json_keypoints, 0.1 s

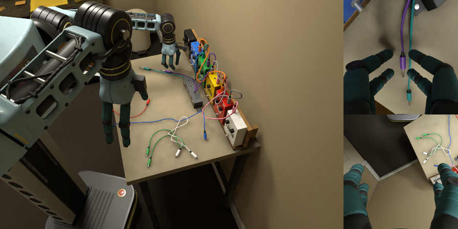R 411 -30 445, 0 0 -100, 0 100 0, 112, tips 19 -66 131, 19 66 131, -19 66 131, -19 -66 131. L 348 597 59, 5 -1 -100, -20 -98 0, 23, tips 18 19 131, 19 -20 131, -19 -19 131, -19 19 131. Base. Camera 604 -349 888, -17 60 -78, 97 23 -4
{"right": {"points": [411.0, -30.1, 565.1, 410.7, -96.2, 445.3, 410.8, 35.5, 445.0], "thumb": [18.6, -65.9, 131.2], "index": [18.6, 65.7, 131.2], "middle": [-18.6, 65.7, 131.2], "ring": [-18.6, -65.7, 131.2]}, "left": {"points": [342.3, 597.6, 179.0, 343.9, 575.6, 59.2, 352.5, 617.5, 59.2], "thumb": [18.4, 19.5, 131.1], "index": [18.6, -19.5, 131.0], "middle": [-18.6, -19.3, 130.7], "ring": [-18.6, 19.0, 130.9]}, "base": [0.0, 0.0, 0.000]}

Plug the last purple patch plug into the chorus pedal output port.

{"right": {"points": [410.7, -30.6, 565.1, 410.5, -96.6, 445.2, 410.5, 35.1, 445.1]}, "left": {"points": [342.4, 596.6, 174.0, 343.8, 574.5, 54.1, 352.0, 616.3, 54.1], "thumb": [18.4, 19.2, 131.0], "index": [18.6, -19.6, 131.0], "middle": [-18.6, -19.4, 130.6], "ring": [-18.6, 20.0, 130.9]}, "base": [0.0, -0.1, 0.000]}
